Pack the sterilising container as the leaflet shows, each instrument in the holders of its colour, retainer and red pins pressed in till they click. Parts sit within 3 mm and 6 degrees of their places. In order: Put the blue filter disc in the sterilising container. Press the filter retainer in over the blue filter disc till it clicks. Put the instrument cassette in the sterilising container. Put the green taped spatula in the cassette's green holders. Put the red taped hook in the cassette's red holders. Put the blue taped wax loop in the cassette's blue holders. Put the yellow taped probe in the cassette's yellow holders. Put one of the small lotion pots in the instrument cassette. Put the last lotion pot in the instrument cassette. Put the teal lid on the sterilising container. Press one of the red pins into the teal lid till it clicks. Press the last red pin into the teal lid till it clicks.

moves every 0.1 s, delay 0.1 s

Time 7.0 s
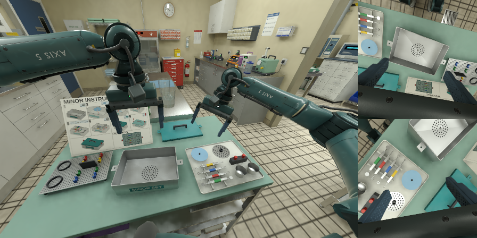C534 R526582352474596493410479537110e598548313 L471560324499600499403499478110e408515286

R499504505504496488500e487486510
R500502505503496489500e488487507
R501501505503497491500e489487506
R501500504502498493500e492490504
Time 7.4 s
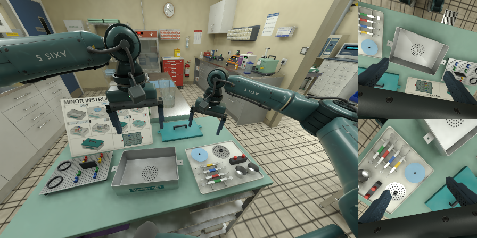C534 R526585354490599497405492531110e594544316 L471560324499600499402499478110e408515286

R502500503502499494500e494494503
R501499502502499496500
R500500501501499498500
hold
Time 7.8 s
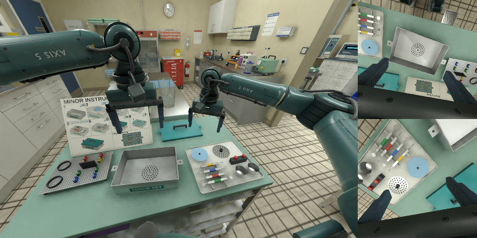C534 R527584355500600500404500528110e591540318 L471560324499600499402499478110e408515286

hold
R500510504500500500487 L489506502500494500460
R499522508500501500500 L477512504500488500460
R498535507 L465519506500481500460
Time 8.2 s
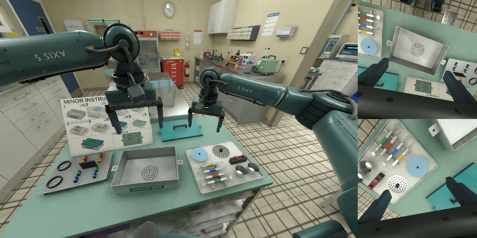C534 R526587357500600500404500528106e590542318 L468561324499600499404499472101e404517285

R499544504500501500500 L457523507500476500460
R500549501500501500500e501517499 L453525507500473500460
R500548500500502500500 L452525507500472500460
R500538500 L453525507500473500460
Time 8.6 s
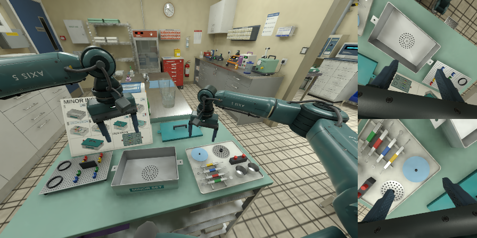C534 R526604358500600500405500530097e590548318 L452570327500600499418499443070e395521279

R500527500 L453525507500473500463
R500513501 L453524507501473500500e480511481
R500504500 L452525507501473500500e483510482
L452524508500473500500
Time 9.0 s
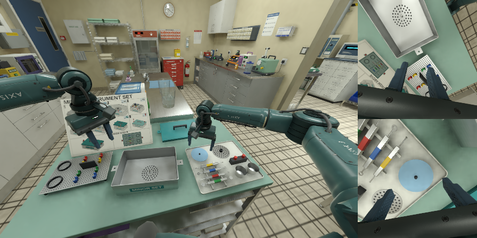C534 R526617358500600500405500531097e589553318 L431581329500600499448500415034e384527271

L453525507500473500500
L454527507500473500500
L455528507500473500500
L456529507500473500500
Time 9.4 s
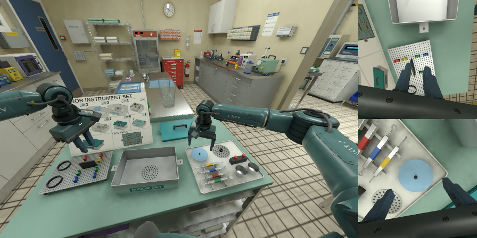C534 R526616358500600500405500531097e590553318 L408594333501600499492499400024e378534264

L460530506501474501500
L471528505501481501500
L484523503500489500500
L493513501
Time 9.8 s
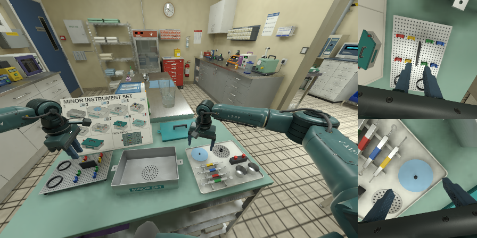C534 R526616358500600500405500531097e590553318 L394605335500600500523500403024e377538263

hold
L500500500
hold
hold
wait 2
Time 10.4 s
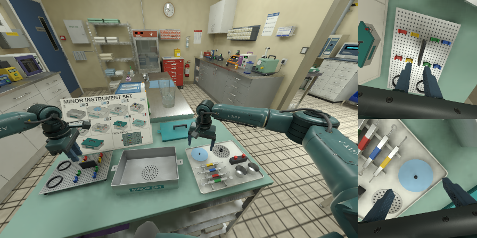C534 R526616358500600500405500531097e589553318 L392609335500600500527500404024e377540263

L501500500
hold
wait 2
R501509498500502500500
R501518497500504500500
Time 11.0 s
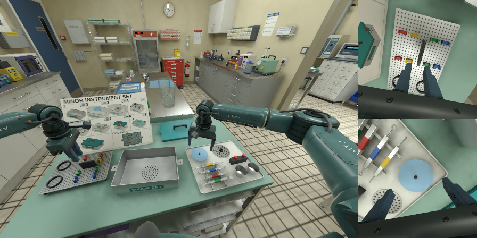C534 R526616358500600500405500531097e589553318 L392609335500600500527500404024e377540263

R501523497500504500500
R500523498
R500520499
R500515500
